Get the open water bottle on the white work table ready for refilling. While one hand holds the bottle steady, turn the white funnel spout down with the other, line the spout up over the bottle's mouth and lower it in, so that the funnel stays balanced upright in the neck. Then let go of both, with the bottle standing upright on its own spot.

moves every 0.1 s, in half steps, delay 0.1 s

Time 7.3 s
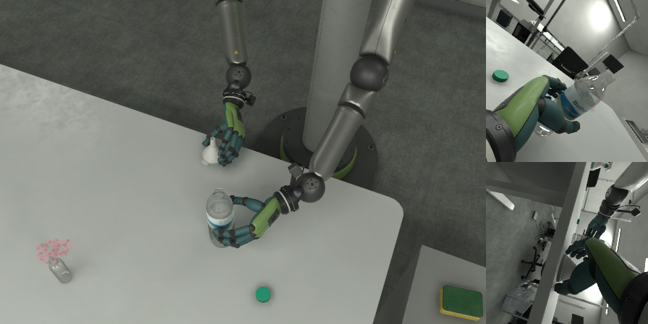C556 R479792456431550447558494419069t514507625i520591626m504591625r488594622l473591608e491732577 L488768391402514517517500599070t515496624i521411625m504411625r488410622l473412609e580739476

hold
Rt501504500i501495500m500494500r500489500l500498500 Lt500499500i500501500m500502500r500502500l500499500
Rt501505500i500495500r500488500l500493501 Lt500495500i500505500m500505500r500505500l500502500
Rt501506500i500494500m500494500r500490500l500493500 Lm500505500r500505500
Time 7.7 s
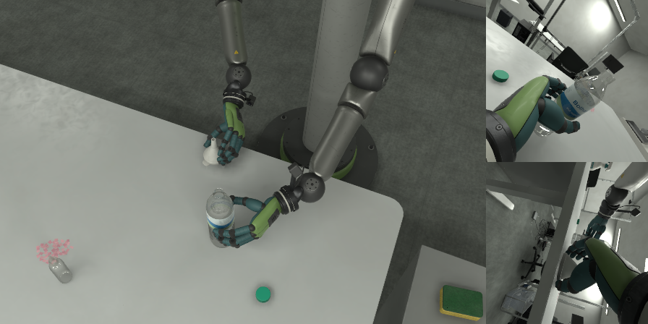C556 R479792456431550447558494419060t515512625i520587626m504587625r488588622l473588609e491732577 L488768391402514517517500599069t515495624i521411625m504412625r488411622l473412610e580739476

Rt500506499i500494500m500496500r500495500l499496499 Lt500496500i500505500m500505500r500505500l500503500
Rt501506499i500493500m500496500r500496500l499498498 Lt500496500i500505500m500505500r500505500l500503499
Rt501507499i501492500m500497500r500496500l499498499 Lt500496500i500505500m500505500r500505500l500503500
Rt501507499i501491499m500497499r500496500l500497500 Lt500498500i500501500m500500499r500505500l499504500
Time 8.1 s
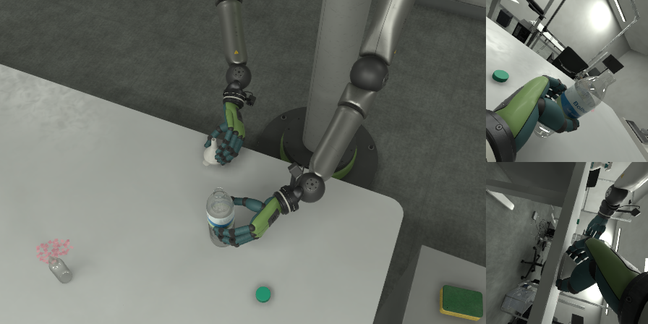C556 R479792456431550447558494419055t515513624i520586626m504582625r488580622l473582609e491732577 L488768391402514516517500599059t515491624i521417625m504417625r488417622l473417609e580739476

Rt500508499m500497499 Lt500493500i500501500m500500499r500501500
Ri500491499r500498500l500498500 Lt500488500i500503500m500501500
R498498501t500510499i500491500m500498500 Lt500489499m500502500
R498496501 Lt500490499i500505500m500504500l500501500
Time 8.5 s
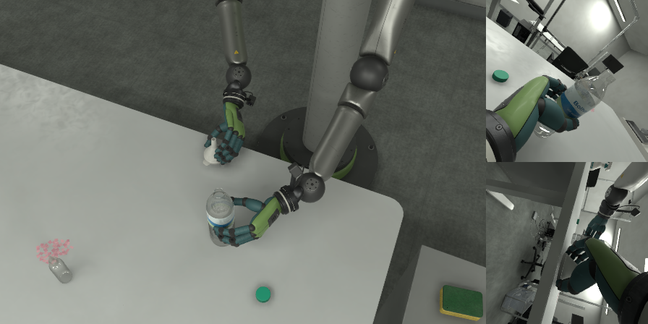C556 R479792456431550447558494419054t515513624i521585625m504580625r488577622l472578609e491732577 L488768391402514517517500599057t515489625i521417626m504417625r488418622l472420610e580739476

R500490500 Li500506499
R502484499 Lr500502500
R499486498
Li500505500
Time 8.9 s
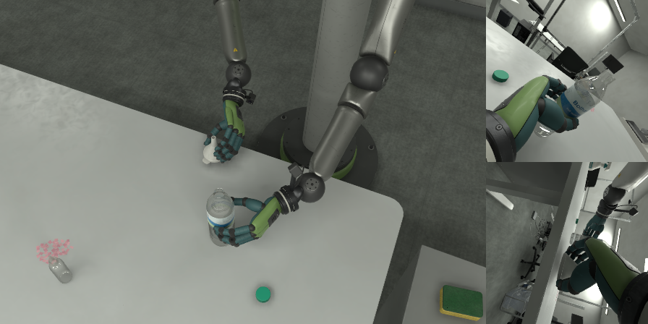C556 R479790456431550447558494419054t514513624i521585625m504580625r488576622l472578609e489731577 L488768391402514517517500599056t515489624i521418625m504418625r488418622l472421609e580739476

Rt502510499
hold
R500500500
R488490503501500497500 L503494503
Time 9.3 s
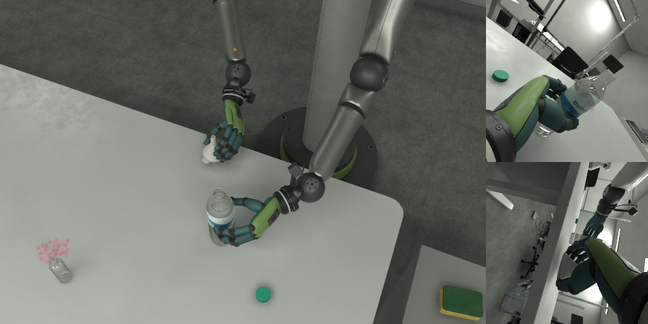C556 R479789456431550447558494419054t515513624i521585625m504580625r488576622l472578609e488730577 L488768391402514517517500599055t515488624i521418625m504418625r488418622l472421609e580739476

R475478507500500496500 L507488510
R463466510501502487500 L513486525500502500500
R458460509501502473500 L521490539500504500500
R460456504501504467500 L528494549501504502500
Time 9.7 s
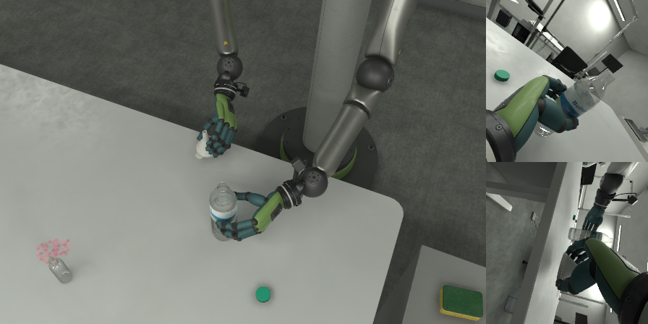C556 R473784457435555448557490418054t515513624i521585625m504580625r488576622l472578609e483726578 L490766394403514517518500598055t515488624i521418625m504418625r488418622l472421609e584742478

R468458503501504462500 L531494556501506502500
R478460501501504462500 L535496561
R482464499500504465500 L534498559500504500500
R486464497499504463500 L535500561500504500500
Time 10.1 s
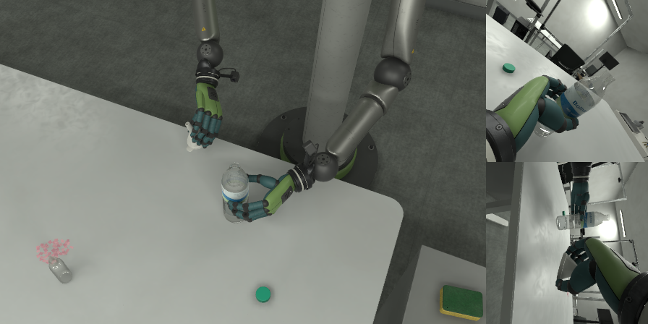C556 R468776458451571450550475417054t515513624i521585625m504580625r488576622l472578609e473714579 L497765407403514520521500598055t515488624i521419625m504418625r488418622l472421609e599750486

R489466496499504463500 L534498559501504502500
R493470494497506464500 L534500559501506502500
R495470493497506464500 L534500559e556508533
R498472494497504464500 L534502559498504501500e555506535
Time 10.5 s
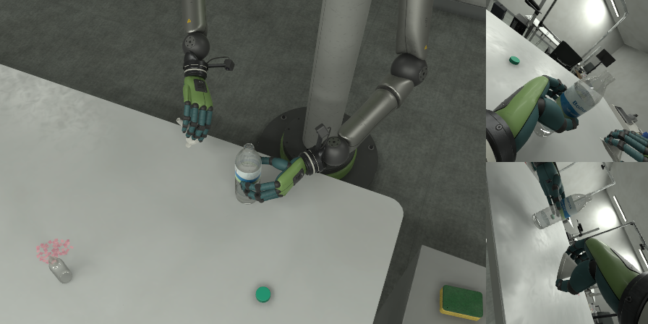C556 R467769457471582450537462416054t515513624i521585625m504580625r488576622l472578609e469705578 L505765420404514523524500597055t515488624i521419625m504418625r488418622l472421609e612753494

R500472491497504464500 L534504557501506502500
R502474490497504464500 L531506552501506502500
R505474491496504465500 L525508543500504500500
R505476491496506465500 L516512528500504500500
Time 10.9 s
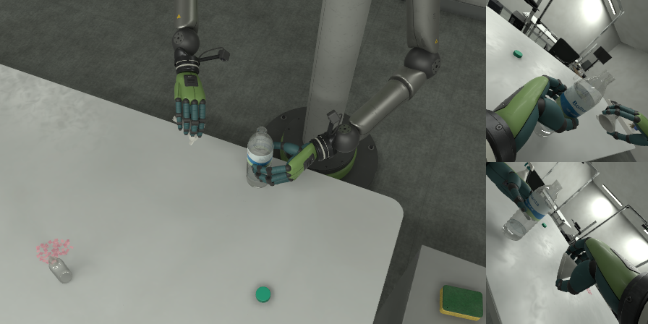C556 R468763455493585449523451416054t515513624i521585625m504580625r488576622l472578609e467698576 L512766432405514526527500596055t515488624i521419625m504418625r488418622l472421609e623755502

R507476491496506465500 L508514514
R509476490496504465500 L502512506
R509478492496504465500
R509480490496506465500
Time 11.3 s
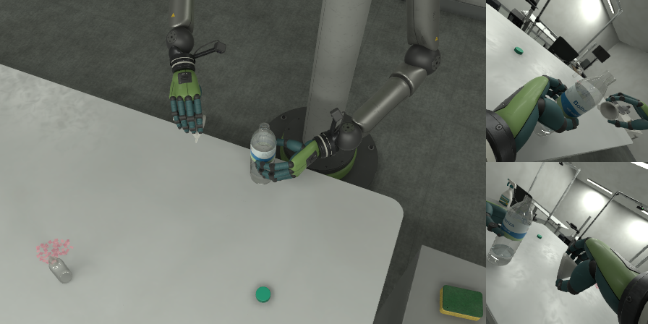C556 R470757453514583445505444417054t515513624i521585625m504580625r488576622l472578609e467696574 L514768436405513528528500596055t515488624i521418625m504418625r488418622l472421609e624756506

R510480489496506465500
R512480488495504463500
R514480487493504464500
R515482489494504466500
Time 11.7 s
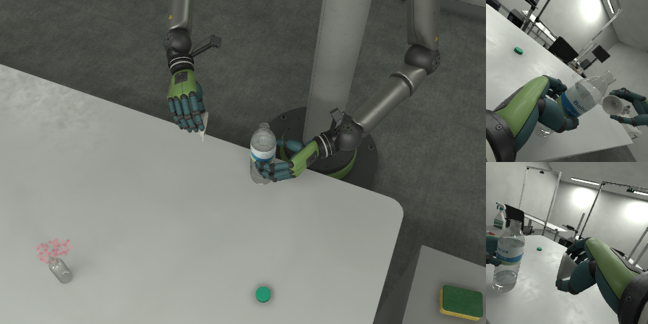C556 R473753450533574442486442419054t515513624i521585625m504580625r488576622l472578609e469697573 L514768435405513528528500596055t516488624i521418625m504418625r488418622l472421609e624756506

R515482489494506466500
R514482487494506466500
R516482487494504466500
R519480488493504464500
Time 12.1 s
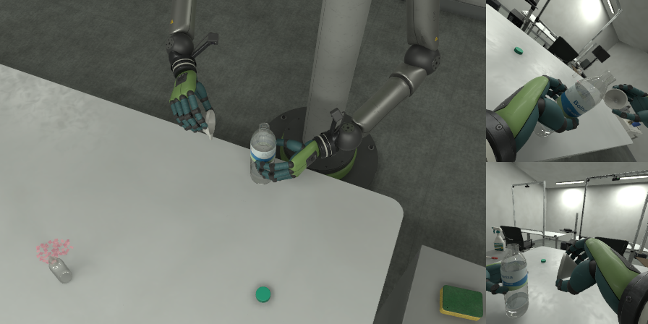C556 R477748447549560437468445423054t515513624i521585625m504580625r488576622l472578609e470700572 L514768435405513528528500596055t516488624i521418625m504418625r488418622l472421609e624756506

R519482488493504464500
R519484488494504466500
R518482486494504466500
R520482487493504464500
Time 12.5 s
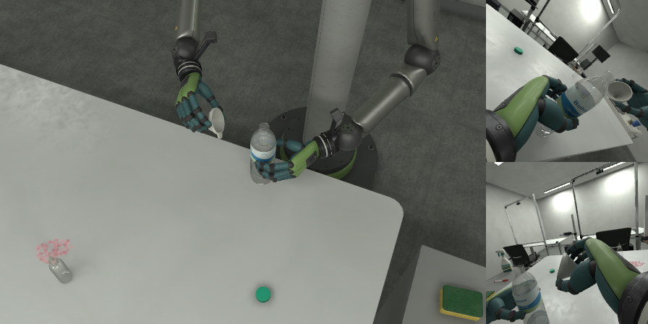C556 R482743444561541432452452427054t515513624i521585625m504580625r488576622l472578609e473704570 L514768435405513528528500596055t516488624i521418625m504418625r488418622l472421609e624756506

R520482487491504465500
R520484487491502465500
R520482487493502464500
R522484486493504464500
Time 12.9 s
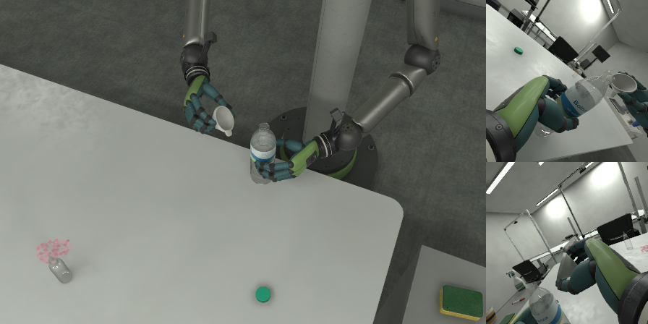C556 R487738441568519429438463431054t515513624i521585625m504580625r488576622l472578609e477709569 L514768435405513528528500596055t516488624i521418625m504418625r488418622l472421609e624756506

R522482486491504465500
R521482484491502465500
R521482484492500466500
R524482485491500465500
